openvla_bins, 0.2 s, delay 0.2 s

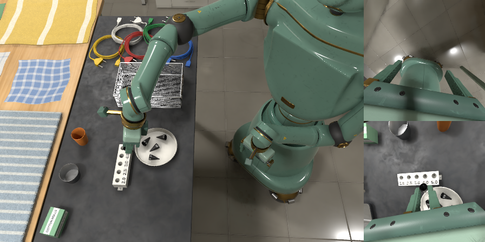R -164 79 934, -22 65 73, -10 -76 64, 19. L 286 151 1190, 4 52 85, -67 -62 41, 110. Camera 1774, -4 -52 -85

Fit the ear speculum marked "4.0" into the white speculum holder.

120 131 131 133 117 122 35 128 128 128 128 128 128 255
